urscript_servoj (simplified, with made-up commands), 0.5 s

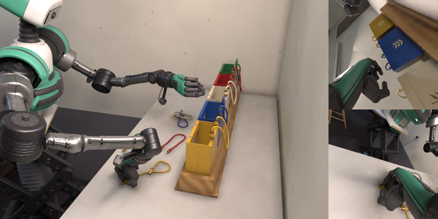R joints 70 76 -81 97 117 -86 -110, 363 -331 -4, -1 -1 -100, -60 80 0, 4, tips 18 33 107, 18 62 108, 6 43 74, -10 40 66, -22 39 60. L joints 54 13 -47 84 46 -19 -90, 677 -84 208, 98 -18 -3, 17 98 -4, 10, tips 18 -29 106, 18 -65 107, 7 -43 74, -10 -40 66, -21 -39 59. Torso joints 247. Base. Camera 388 -1157 641, 11 90 -42, 99 -12 -1
right: servoj([1.2290, 1.3178, -1.4162, 1.6924, 2.0415, -1.5046, -1.9281])
right: rq_move(243)
right: set_thumb([0.018, 0.033, 0.107])
right: set_index([0.018, 0.062, 0.108])
right: set_middle([0.006, 0.043, 0.074])
right: set_ring([-0.010, 0.040, 0.066])
right: set_little([-0.022, 0.039, 0.060])
left: servoj([0.9388, 0.2336, -0.8161, 1.4720, 0.7986, -0.3251, -1.5786])
left: rq_move(229)
left: set_thumb([0.018, -0.029, 0.106])
left: set_index([0.018, -0.065, 0.107])
left: set_middle([0.007, -0.043, 0.074])
left: set_ring([-0.010, -0.040, 0.066])
left: set_little([-0.021, -0.039, 0.059])
set_torso([0.247])
set_base([0.000, 0.000, 0.0000])

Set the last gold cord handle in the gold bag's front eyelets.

right: servoj([1.2276, 1.3177, -1.4168, 1.6910, 2.0398, -1.5041, -1.9295])
right: rq_move(247)
right: set_thumb([0.017, 0.033, 0.105])
right: set_index([0.018, 0.058, 0.106])
right: set_little([-0.022, 0.040, 0.060])
left: servoj([0.9400, 0.2328, -0.8164, 1.4707, 0.7988, -0.3254, -1.5788])
left: rq_move(227)
left: set_index([0.017, -0.066, 0.107])
left: set_little([-0.021, -0.040, 0.059])
set_base([0.000, 0.000, -0.0003])
